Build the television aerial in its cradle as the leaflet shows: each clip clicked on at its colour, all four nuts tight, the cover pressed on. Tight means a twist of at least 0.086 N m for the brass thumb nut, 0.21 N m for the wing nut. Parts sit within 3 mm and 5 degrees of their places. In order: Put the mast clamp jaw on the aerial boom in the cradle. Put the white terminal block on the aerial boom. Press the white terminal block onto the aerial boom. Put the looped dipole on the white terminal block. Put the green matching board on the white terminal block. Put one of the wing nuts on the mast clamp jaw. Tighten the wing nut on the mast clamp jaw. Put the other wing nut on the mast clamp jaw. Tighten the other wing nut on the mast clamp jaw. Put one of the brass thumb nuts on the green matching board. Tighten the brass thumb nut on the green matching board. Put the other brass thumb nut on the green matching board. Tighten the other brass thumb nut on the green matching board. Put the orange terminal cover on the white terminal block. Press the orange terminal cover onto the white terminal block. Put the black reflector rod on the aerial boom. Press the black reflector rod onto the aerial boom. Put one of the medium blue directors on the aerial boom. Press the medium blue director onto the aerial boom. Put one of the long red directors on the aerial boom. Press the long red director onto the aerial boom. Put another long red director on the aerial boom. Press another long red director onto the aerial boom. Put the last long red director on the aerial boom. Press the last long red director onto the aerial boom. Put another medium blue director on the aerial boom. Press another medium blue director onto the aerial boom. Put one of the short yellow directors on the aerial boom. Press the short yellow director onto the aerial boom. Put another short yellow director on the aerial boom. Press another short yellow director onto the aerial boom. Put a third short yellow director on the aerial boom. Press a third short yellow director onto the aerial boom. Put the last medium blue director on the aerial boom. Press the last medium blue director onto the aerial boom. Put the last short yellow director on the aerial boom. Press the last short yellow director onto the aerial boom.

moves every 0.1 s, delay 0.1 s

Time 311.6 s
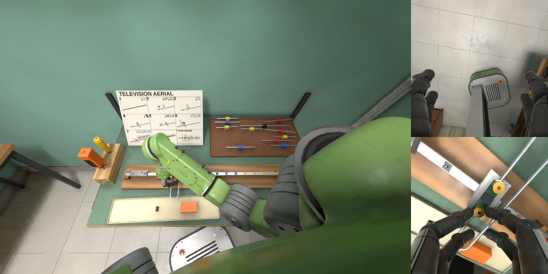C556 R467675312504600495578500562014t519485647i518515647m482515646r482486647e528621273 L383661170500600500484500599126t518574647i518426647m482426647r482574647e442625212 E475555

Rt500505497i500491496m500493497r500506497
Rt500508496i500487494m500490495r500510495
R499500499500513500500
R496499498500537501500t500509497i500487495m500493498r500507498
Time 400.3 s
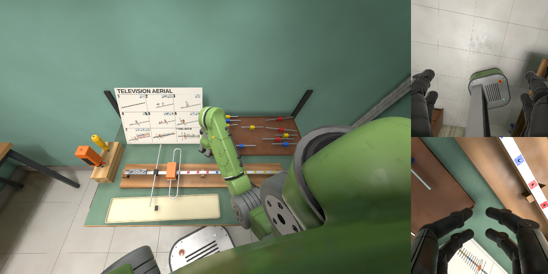C556 R513669349499600509448507415018t518483647i518517647m482516647r482483646e539632276 L383657170500600500484500599126t518574647i518426647m482426647r482574647e441622212 E475555

R556508519497476497500
R556507519497477498500
R554507518497478498500
R550508517498480498500
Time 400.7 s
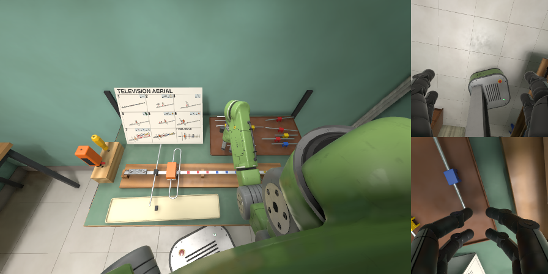C556 R536672357498600503480503402018t518483647i518517647m482516647r482483646e542629282 L383657170500600500484500599126t518574647i518426647m482426647r482574647e441622212 E475555

R538509513498484499500
R524509508499490499500
R512505504500495499500
hold
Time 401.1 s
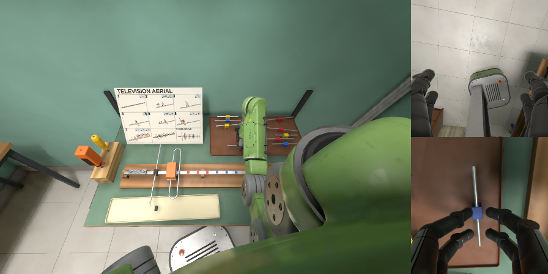C556 R549676362499600500500500400018t518483647i518517647m482516647r482483646e544628287 L383657170500600500484500599126t518574647i518426647m482426647r482574647e441622211 E475555

hold
hold
hold
hold
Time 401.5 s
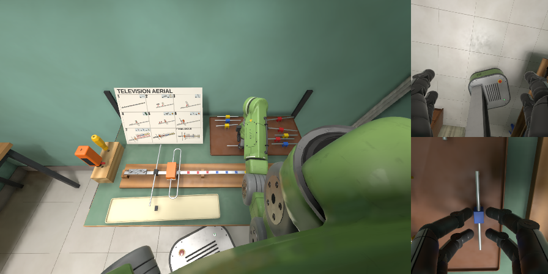C556 R550676362499600500501500400018t518483647i518517647m482516647r482483646e544628287 L383657170500600500484500599126t518574647i518426647m482426647r482574647e441622212 E475555

hold
R500500499
hold
R500500499
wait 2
R500506500
R500513501500499500500
R500515501
